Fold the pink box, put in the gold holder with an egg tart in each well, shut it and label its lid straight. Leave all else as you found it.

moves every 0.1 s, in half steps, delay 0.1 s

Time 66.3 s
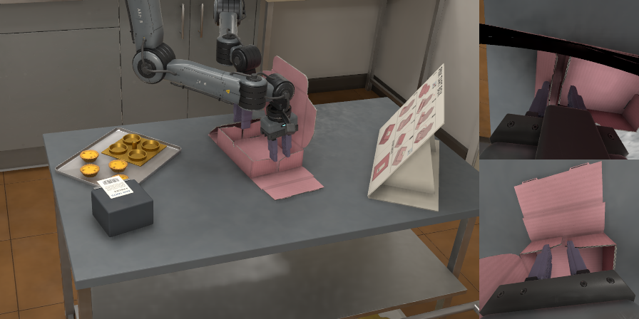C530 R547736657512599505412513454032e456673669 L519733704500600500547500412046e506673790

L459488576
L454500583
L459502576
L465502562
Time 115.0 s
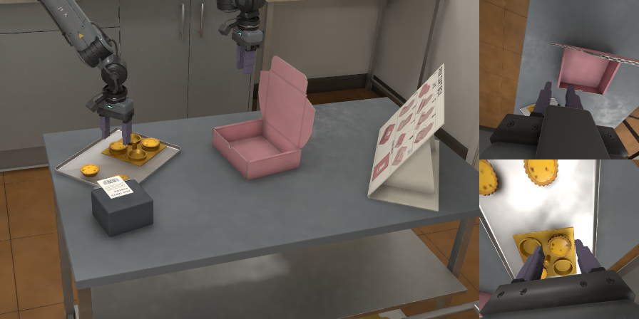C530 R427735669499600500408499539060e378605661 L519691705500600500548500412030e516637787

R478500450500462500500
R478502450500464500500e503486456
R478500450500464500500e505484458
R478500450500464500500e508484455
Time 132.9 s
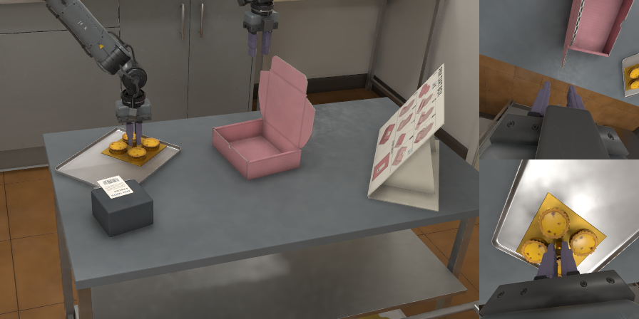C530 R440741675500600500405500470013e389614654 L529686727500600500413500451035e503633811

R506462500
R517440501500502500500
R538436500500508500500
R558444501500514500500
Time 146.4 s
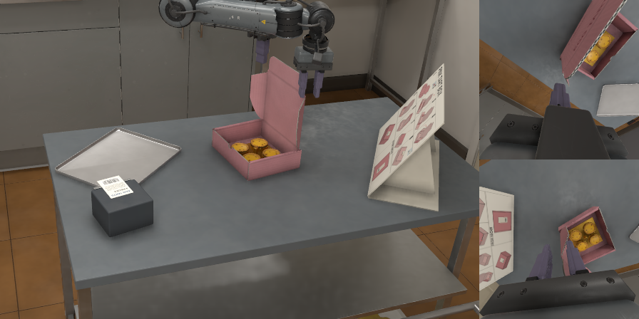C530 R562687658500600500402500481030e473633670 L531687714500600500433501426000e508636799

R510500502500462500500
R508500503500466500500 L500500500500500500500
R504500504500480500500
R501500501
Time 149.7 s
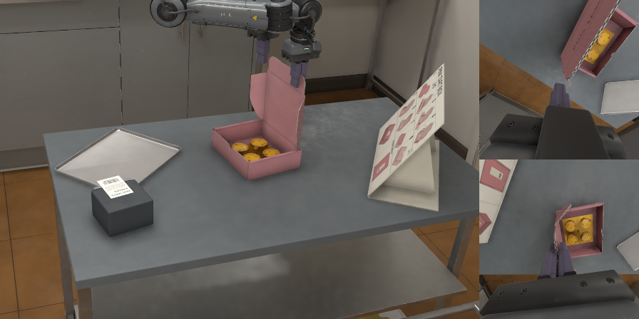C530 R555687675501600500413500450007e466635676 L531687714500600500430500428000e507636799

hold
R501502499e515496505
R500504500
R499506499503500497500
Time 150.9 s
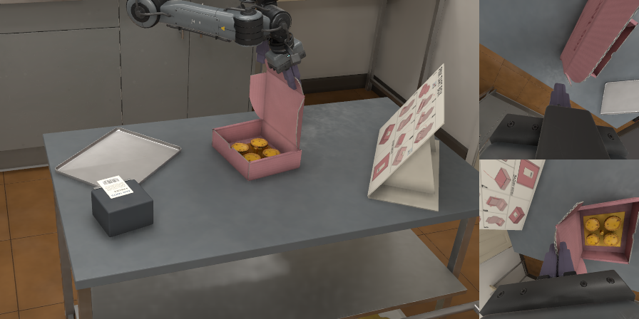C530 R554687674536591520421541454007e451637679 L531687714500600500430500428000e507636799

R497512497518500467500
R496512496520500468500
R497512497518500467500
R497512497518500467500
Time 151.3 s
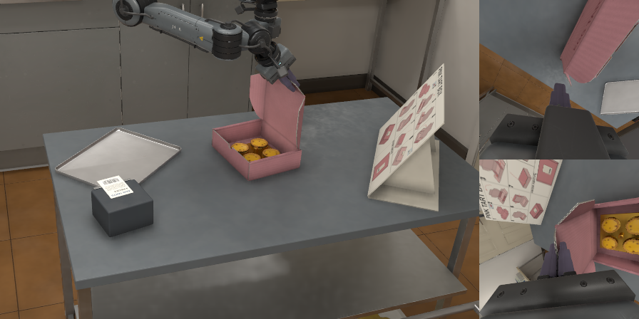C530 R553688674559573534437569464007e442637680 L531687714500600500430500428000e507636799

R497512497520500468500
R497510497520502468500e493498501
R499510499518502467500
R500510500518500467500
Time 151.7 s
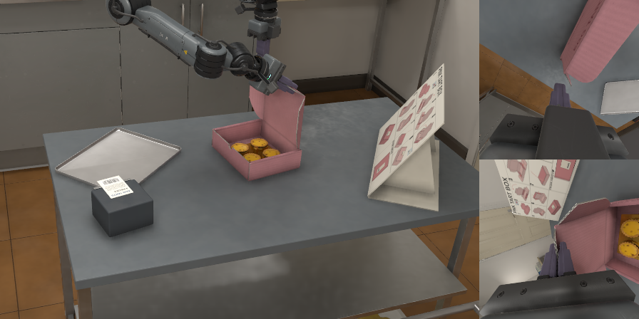C530 R552689673575550543457587475007e438637680 L531687714500600500430500428000e507636799

R499512499520500468500
R499508499514500477515
R500502500499500501500
R503498500485500525500
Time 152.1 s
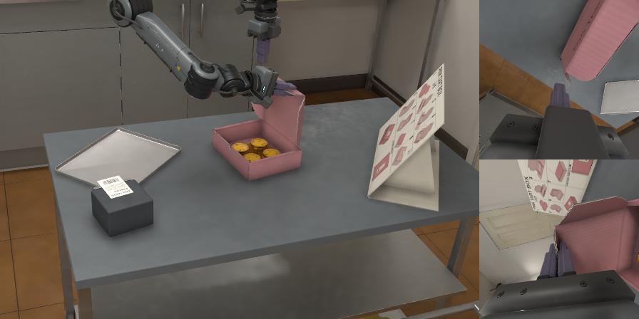C530 R552690673583529548475596486007e439637676 L531687714500600500430500428000e507636799

R503496500482500533500e493500522
R501496499480500535500
R504494496480500535500
R508492488482500533500
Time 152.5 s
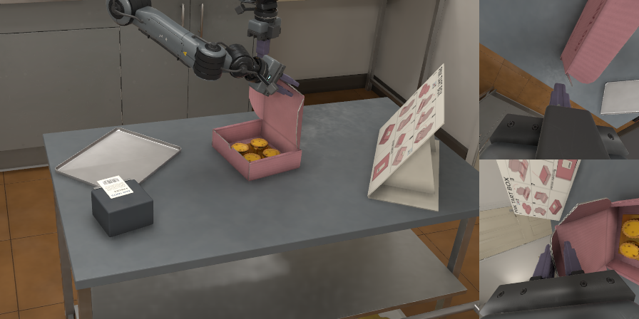C530 R552689673573554542453584473022e438637680 L531687714500600500430500428000e507636799

R512490475480500532500
R518490464480500532500e548502472
R526488452482500533500e569498463
R529488452484502533500e578494461
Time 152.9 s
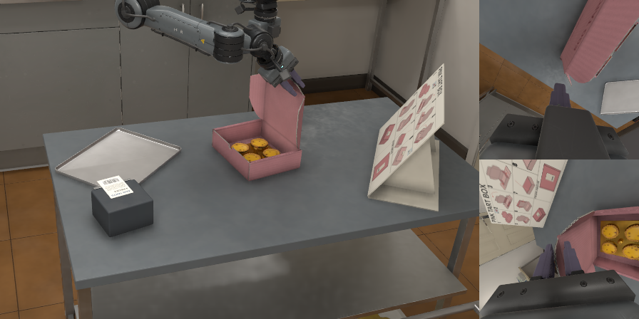C530 R556687667556576532434565462022e444638676 L531687714500600500430500428000e507636799

R521496464490506531500e572492475
R512504484496510531493
R509506492499512531500
R510504491497512530500
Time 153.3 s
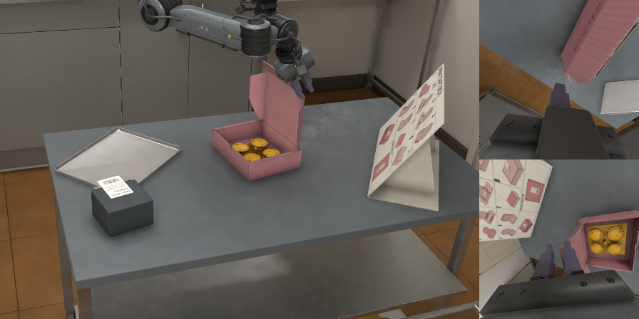C530 R560686660538589525419545463022e460636670 L531687714500600500430500428000e507636799

R510504491497512530500
R509506492497512530500 L499502501497500500500
R510506493497510530494 L495504507487496495500
R509506492499512531500 L491508514479492489500
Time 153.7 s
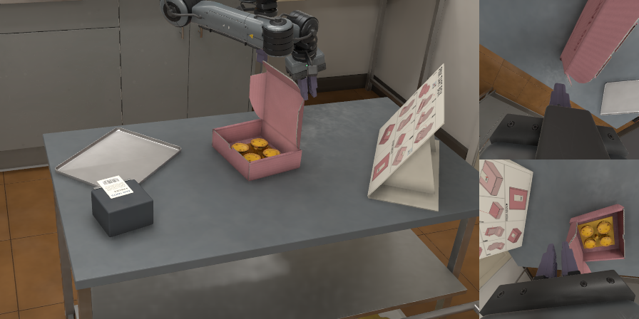C530 R562687658519596520408525470008e474632671 L531687714501600498431499428000e507636799

R509504492499512531497 L491508517475490488500
R510504491497512530500 L494506514478492488500
R510504491497512530500 L495504507488496492500
R509504492497510527500
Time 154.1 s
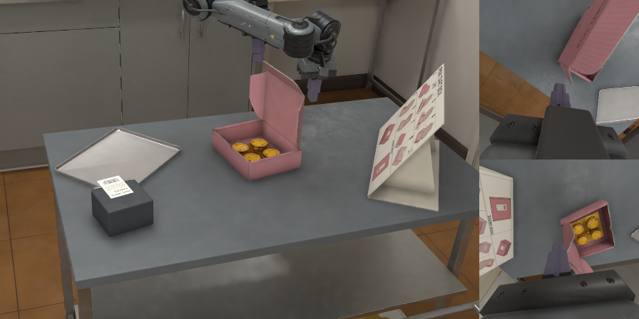C530 R564688656498598519402502479000e487626669 L529689717510598483435493424000e496633809

hold
hold
hold
R500500500500500500500
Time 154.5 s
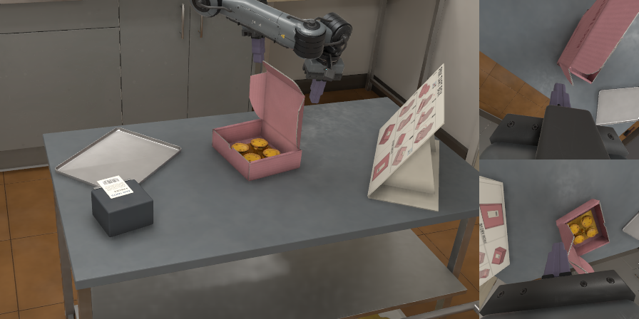C530 R565689656490598518402493482000e492623666 L529689717510598482435493424000e495632810

R499506499 L500504497
R496522498 L498520491
R492538500 L496538487
R493544501 L498546491500498500500
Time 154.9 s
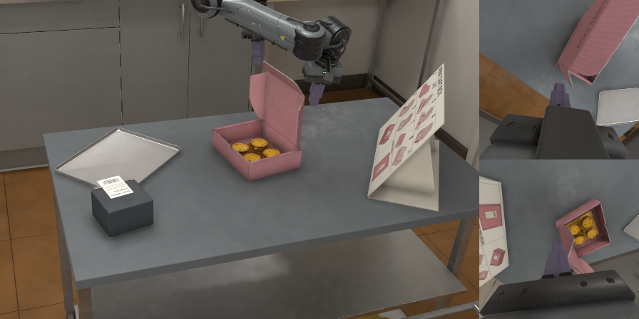C530 R564692655490598518402493482000e491623665 L529692716510598482435493424000e493632809

R493542504500500500500 L499540493
R488524505 L499522487
R483506505 L497508481
R483500508 L495500483
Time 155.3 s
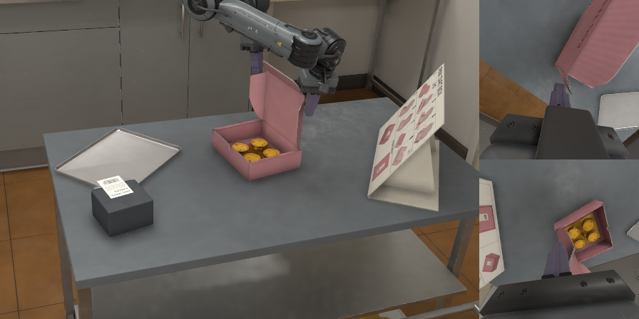C530 R562699656489598518402493482000e489624661 L529698714510598482436493424000e488633804

R483500505 L494500484
R472504499 L487504477
R461510493 L476508468
R452516490 L468514465
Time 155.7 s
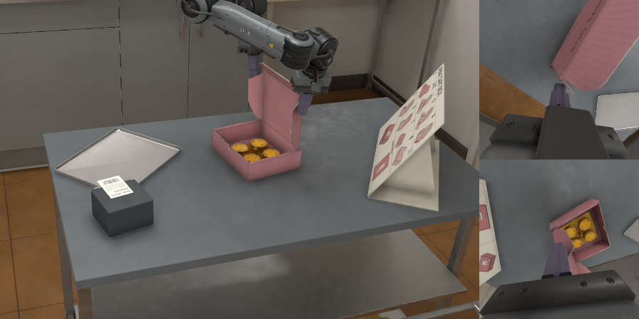C530 R557699656490598518402493482000e485627664 L526699709510598482436493424000e491634802

R451520488 L465520465
R453526484 L460526469
R454532480 L459530470e482504468
R454540477 L457538471e473502468
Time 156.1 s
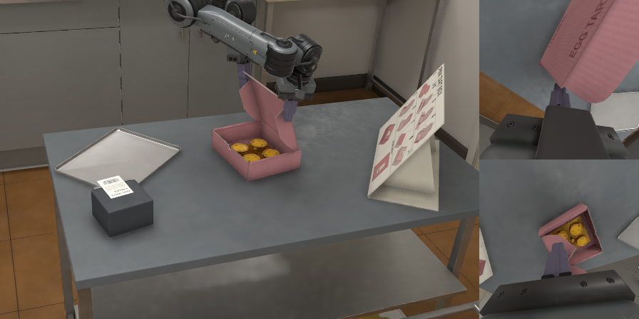C530 R547704653490598518402493482000e477631665 L518704702511598482436493424000e494636797

R456548475 L456546473e473500468
R457556477 L459554476e472498469
R463562480 L464558479e473498468
R470564485 L471562483e477498469
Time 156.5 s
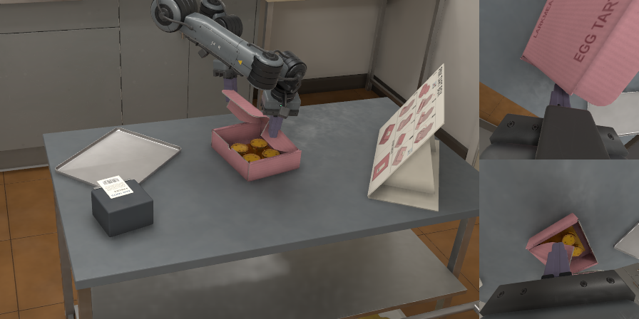C530 R538714648490598518402493482000e469633659 L509715696511598482436493424000e488636789

R476562489 L478560488
R485558492 L485554492
R489550494 L489548494
R494538497 L496536496
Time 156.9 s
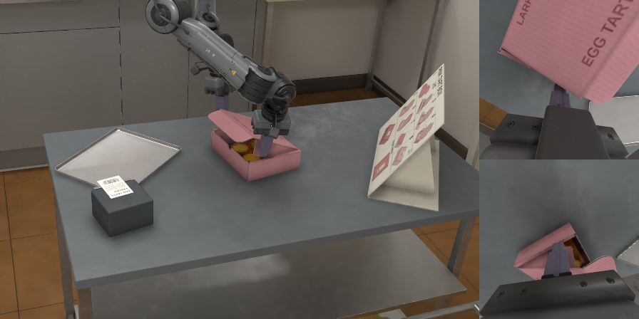C530 R533727645490598518402493482000e467632652 L504727694511598482436493424000e484636783

R497524494 L497522500
R505506487 L494504511
R504492480499504501500 L492488521498502504500
R490484474496518501500 L504474528498510513500
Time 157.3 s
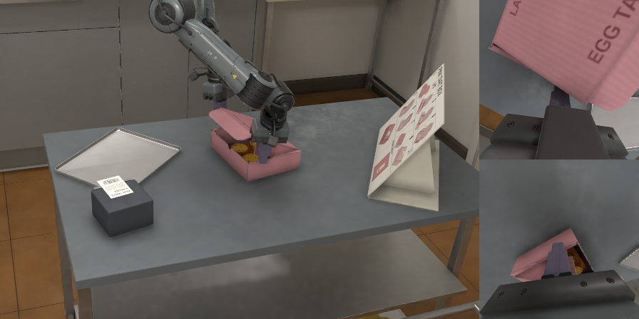C530 R533731643490598518402493482000e469631650 L503731695510598482435492424000e483635781

R476482476494526500500 L514468527496514517500e498496548
R479490486497516500500 L511480517497510511500e527502541
Le554508529
Le567510520
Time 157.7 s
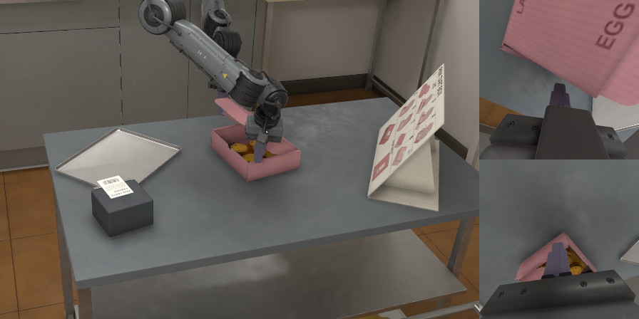C530 R529728639492598517400492495000e463632651 L505726700500598479431485429000e485635791

Le569506516
Le567504511
Le568502506
Le565500500
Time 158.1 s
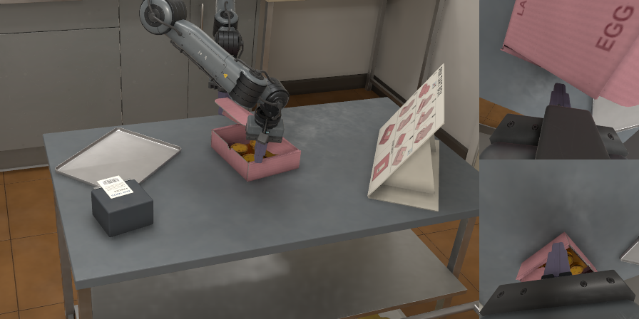C530 R530728639492598517400492495000e463632651 L505726699500598479431485429000e500637794

Le564496496
Le565494491
Le566492486
R492496494497508500500 L508492506500504506540e552492498
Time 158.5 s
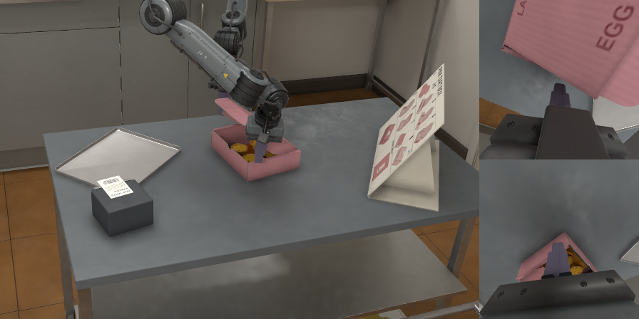C530 R530728639492598517400492495000e463632651 L505726699500598479431485429000e515636793

R475486485496522501500 L519476518495512515540e524492524
R461482481496532501500 L531466528493518522540e508492536
R455482484494536500500 L541470530493522525540
R452486490494534500500e439516540 L551476523493522525540
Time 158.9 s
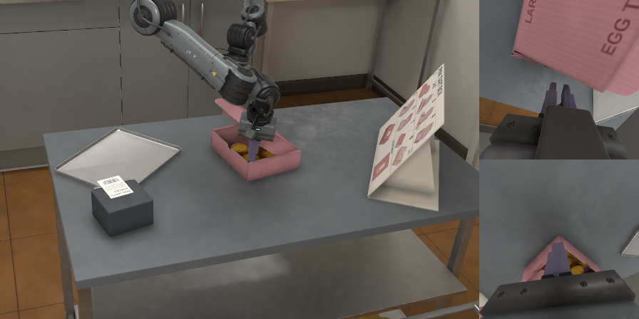C530 R525726637494599515401492510000e457634653 L509721703490597477427477435013e522634797

R449488498493534501500e439512543 L554480521493522525540
R449490506493536501500 L554484521495522524540e556486481
R451492512493536501500 L550486516495520524538
R454494521493536501500 L538490511495514518500
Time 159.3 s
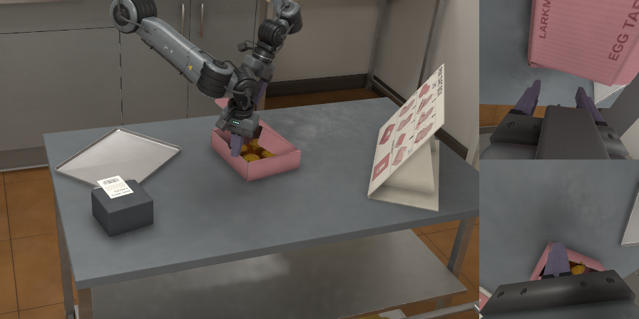C530 R513722636497599511408493540000e443637662 L522716708466591476423458451078e530632796

R456496529493536501500 L517496506498508510500
R460498537494534500500
R467500541494534500500 L499500499
R473500544493536501500
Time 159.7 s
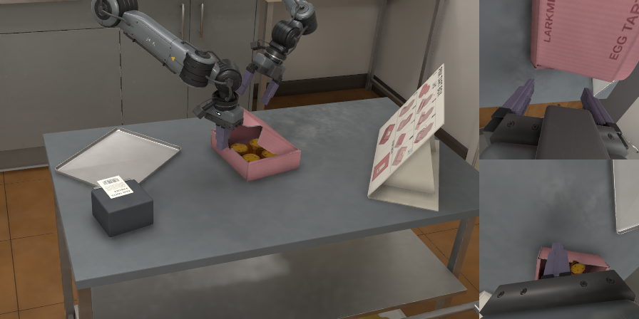C530 R504721643500600506422496563000e430636670 L526715710459588476424452456094e535630793

R474500546493536501500
R474500546494534500500
R474500543494532500500
R480500535496526501500
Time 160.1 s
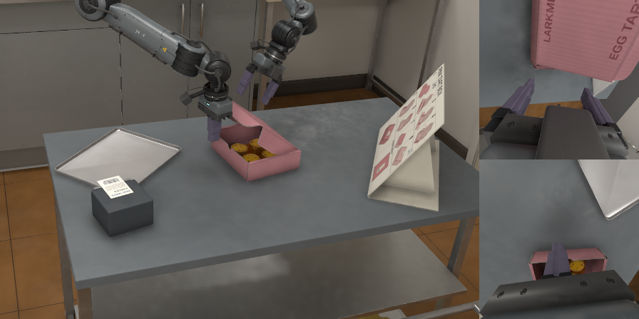C530 R498721653500600501442499582000e419634673 L525715710459588476424452456094e535630793

R491502517
hold
R500500500500500500500
hold
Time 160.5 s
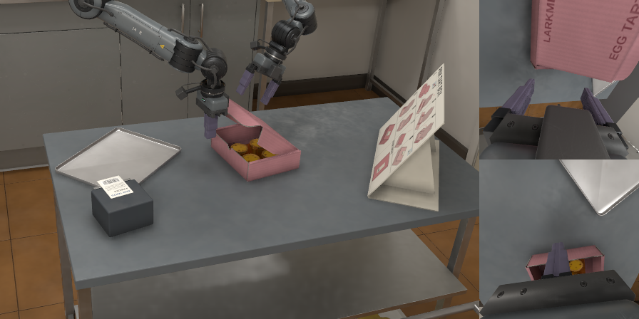C530 R496722656500600500450500586000e415632673 L526715710459588476424452456094e535630793

hold
L508506476
L518510451
L528506436
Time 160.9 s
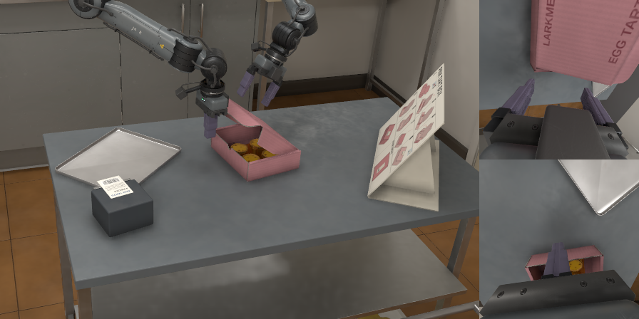C530 R496722656500600500450500586000e414632673 L527716706459588477424452456094e536631791

L537502436
L539500437
L538504435500500497500
L534518439
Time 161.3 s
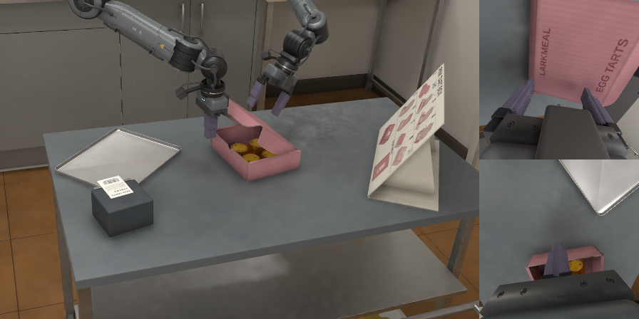C530 R496721656500600500450500586000e414632673 L534717692459588476424453456094e540629775

L529532449
R500500500 L520544465500498500500
L509548481
L502540493
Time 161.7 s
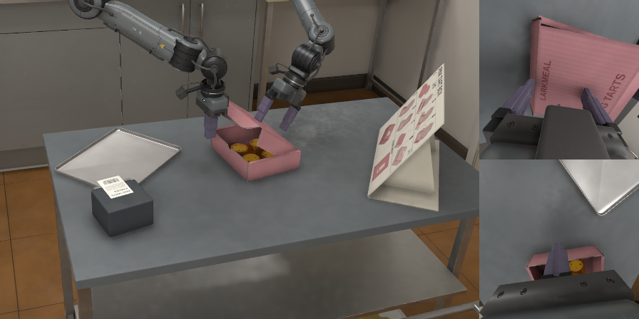C530 R496721656500600500450500586000e414632673 L540725682459588476424453455094e542624758

L500528500
R504498502 L499520501
R506496503 L496516498
R508502503
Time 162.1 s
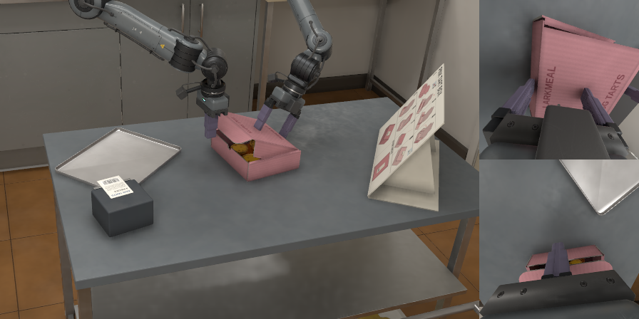C530 R496721656500600500450500586000e415632673 L539730681459588476424452455094e541622750

R510510505
R512518508 L499502501
R512524508
R511526506
